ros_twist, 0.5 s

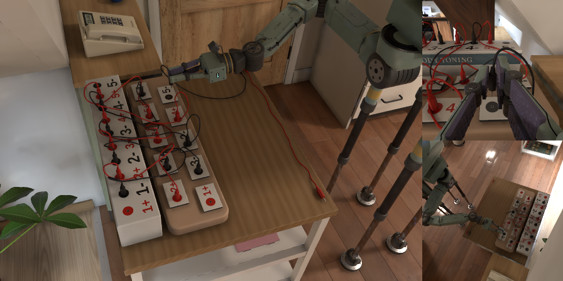R 827 -189 119, 99 -1 -11, -1 -100 0, 10. Base. Camera 1041 749 920, -23 -62 -75, -95 30 4

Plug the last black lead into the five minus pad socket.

twist: {linear: {x: 0.007, y: -0.003, z: -0.033}, angular: {x: -0.01, y: -0.02, z: 0.05}}
gripper: {position: 0.000}
cmd_vel: {linear: {x: 0.000, y: 0.000}, angular: {z: 0.000}}
